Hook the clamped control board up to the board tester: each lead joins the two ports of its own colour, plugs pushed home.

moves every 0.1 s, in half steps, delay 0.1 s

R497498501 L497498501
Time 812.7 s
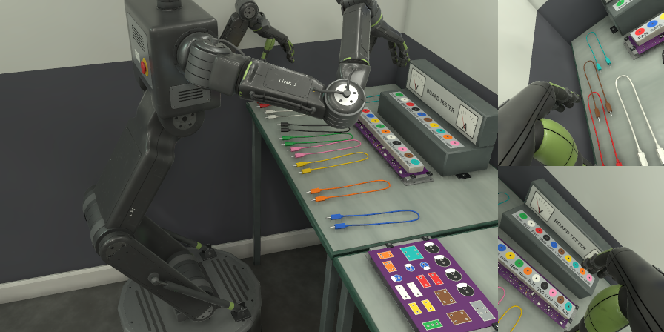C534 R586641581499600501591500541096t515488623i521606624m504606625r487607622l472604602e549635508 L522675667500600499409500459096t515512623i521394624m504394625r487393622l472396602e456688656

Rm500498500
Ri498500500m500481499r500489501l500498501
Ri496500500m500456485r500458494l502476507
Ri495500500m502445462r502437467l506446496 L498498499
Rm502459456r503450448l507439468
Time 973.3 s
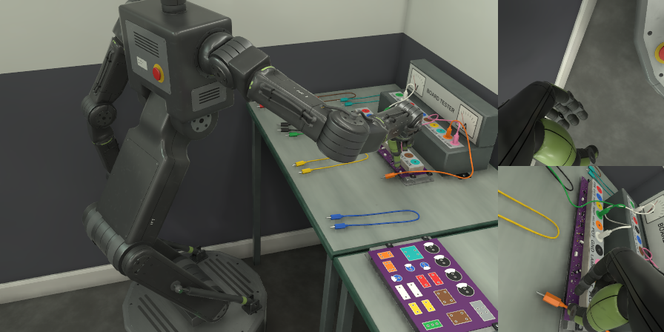C534 R601705558517599499508500600001t515534623i516556624m506543574r490540566l479539559e546639480 L369811602467565432506429430036t515479624i521428626m504427625r488427622l473425609e381687605

Rt501513496i502488496m500500499r500500499l500500499
Rt503524489i504479488m500500497r500500497l500500497
Rt500497501i500503501m500500501r500500501l500500501
Rt500496502i499504502m500500499r500500499l500500499
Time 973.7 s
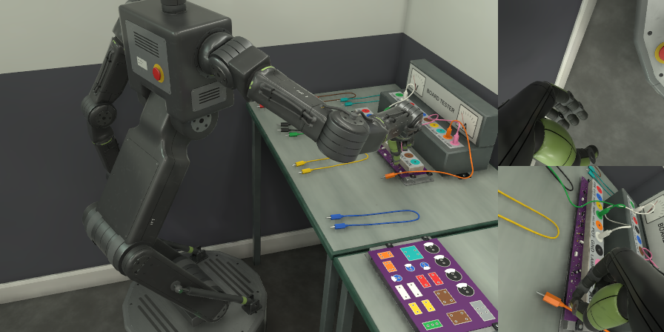C534 R601705558517599499508500600000t515541622i518551623m506543572r490540564l479539558e546639480 L369811602467565432506429430036t515479624i521428626m504427625r488427622l473425609e381687605

Rt499493502i498508503m500500502r500500501l500500501
Rt500496502r500500501l500500501
Rt500498501m500500502
hold
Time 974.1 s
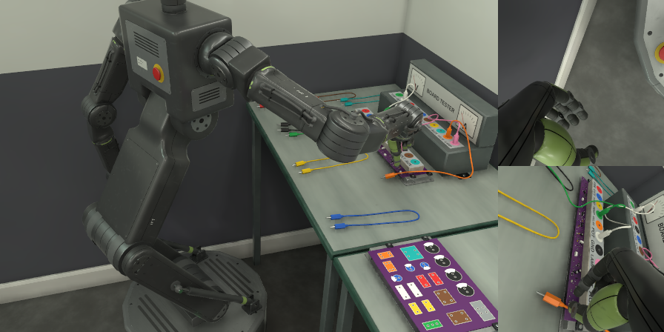C534 R601705558517599499508500600001t515534624i516558626m506543574r490540566l478539559e546639480 L369811602467565432506429430036t515479624i521428626m504427625r488427622l473425609e381687605

hold
R499494502500500504500
R499488502499500509500
R498480503501500513500
R498474503501500517500
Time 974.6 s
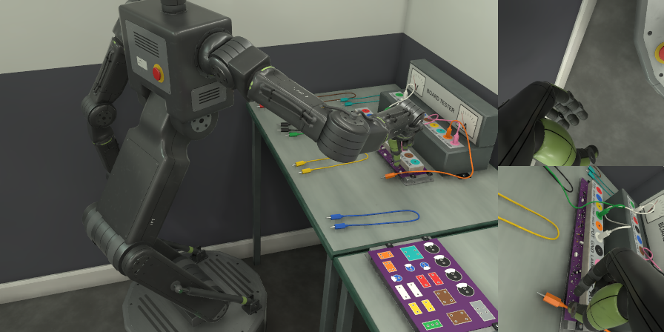C534 R601703558512599499508500600001t515535624i516558626m506544574r490540566l478539560e546639481 L369811602467565432506429430036t515479624i521428626m504427625r488427622l473425609e381687605

R499478502501500524500
R499488502502500527500
R497502501502500527500
R496512502502500527500
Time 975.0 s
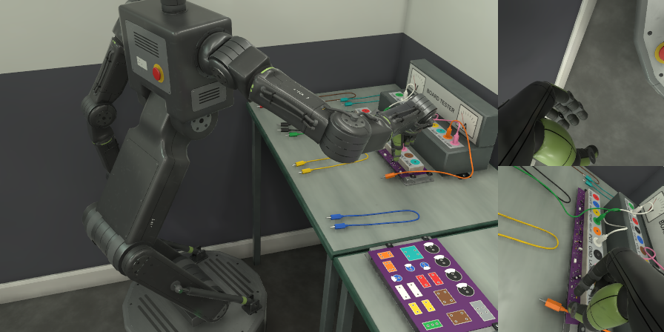C534 R600700558495600500508500600001t515535624i516558626m506544574r490540566l478539560e549643485 L369811602467565432506429430036t515479624i521428626m504427625r488427622l473425609e381687605

R496516502502500523500
R496514502502500515500
R497508501499500509500
hold
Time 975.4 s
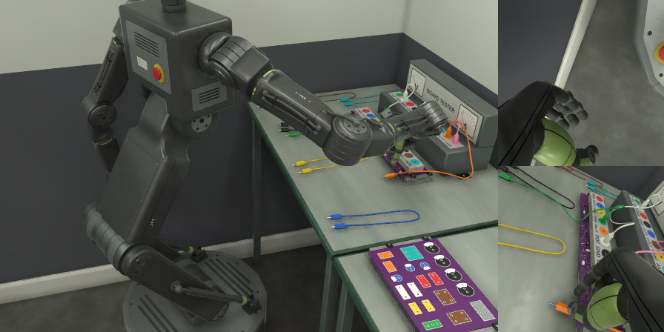C534 R598703558480598502507500600001t515535624i516558626m506544574r490540566l478539560e550647489 L369811602467565432506429430036t515479624i521428626m504427625r488427622l473425609e381687605

hold
R501522503
R502544501
R500546500
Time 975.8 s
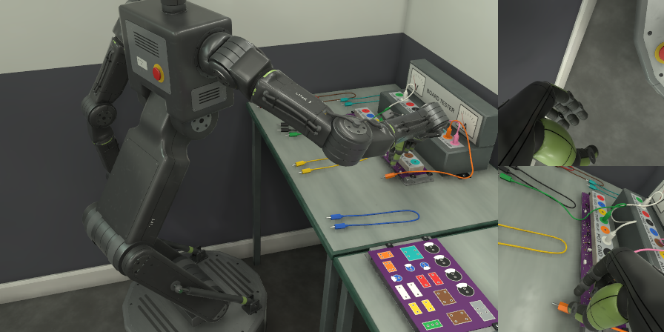C534 R599705558480598501508500600001t515535624i516558626m506544574r490540566l478539560e550648490 L369811602467565432506429430036t515479624i521428626m504427625r488427622l473425609e381687605

R500532500
R501518503500500500500
hold
hold
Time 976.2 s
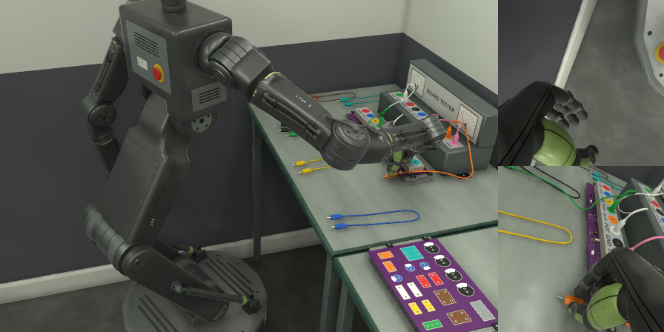C534 R599713558479598501508500600001t515535624i516558626m506544574r490540566l478539560e550651492 L369811602467565432506429430036t515479624i521428626m504427625r488427622l473425609e381687605

hold
R500500500
R500506500
R499510502
R498510503
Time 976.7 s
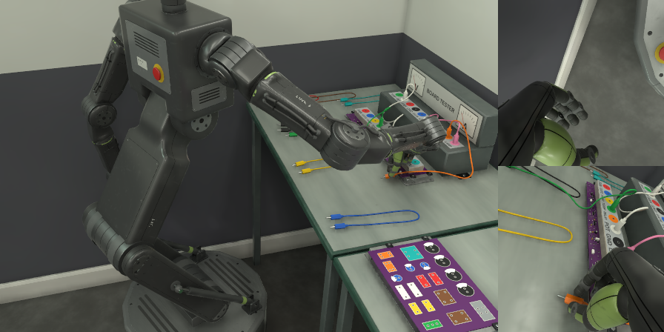C534 R599713557479598501508500600001t515535624i516558626m506544574r490540566l478539560e550652492 L369811602467565432506429430036t515479624i521428626m504427625r488427622l473425609e381687605

R499510502
R499510502
R499510502
Rt500501500
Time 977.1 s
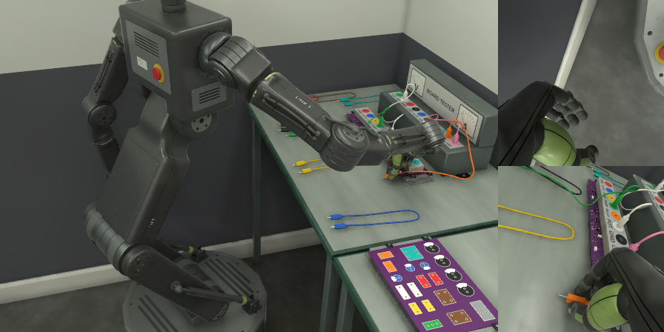C534 R599716558479598502508500600002t515534625i516559626m506544575r490540566l478539560e549653493 L369811602467565432506429430036t515479624i521428626m504427625r488427622l473425609e381687605

R501498503
Ri500499499
Rt500502499
Ri500498499
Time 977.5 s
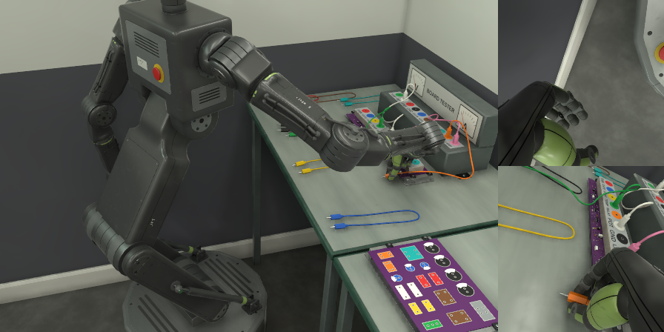C534 R599716558479598501508500600003t515534625i516559626m506544575r490540566l478539560e549653493 L369811602467565432506429430036t515479624i521428626m504427625r488427622l473425609e381687605

hold
Rt500502500i500498500
Rt500503499
Rt501509498i501493498m500500498r500500498l501500499
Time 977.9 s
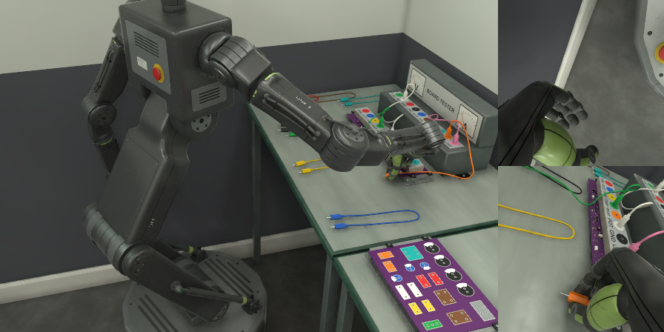C534 R599716558479598501508500600002t515534624i516559626m506544575r490540566l478539560e549653493 L369811602467565432506429430036t515479624i521428626m504427625r488427622l473425609e381687605

R499500502500502500500t501514495i502487495m500500497r500500497l501500497
R499502502t501510497i502490496m500500497
Rt500507498i501493498m500500497r500500497l501500497
Rt501507498m500500497r500500497
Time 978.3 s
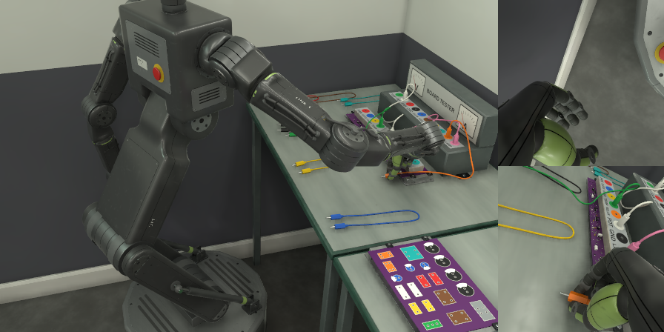C534 R599716557479598502508500600000t515536624i516558625m506544572r490540563l479539557e549653493 L369811602467565432506429430036t515479624i521428626m504427625r488427622l473425609e381687605

Rt501509497i501491497m500500497l500500498
R499498502t501507498i501493498m500500497r500500497l500500498
R490500501t501506498i501494498m500500497l500500498
R481502497t501505498i501495498m500500497r500501498l500501498
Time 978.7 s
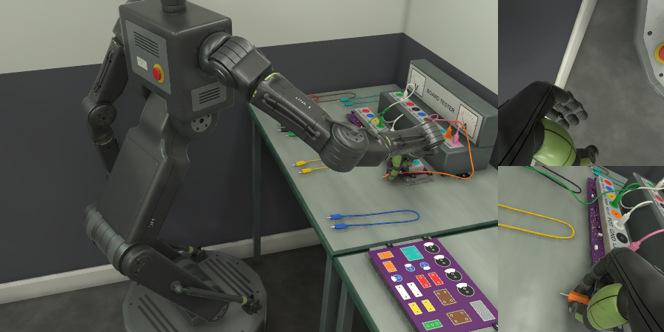C534 R599716557479598502508500600001t515536624i516558625m507544568r490540560l479539554e549653492 L369811602467565432506429430036t515479624i521428626m504427625r488427622l473425609e381687605

R474504496m500500497
R472504496i501494498r500502499l500501499
R470504495t501510498i501490497
R470504495t502516495i503484494
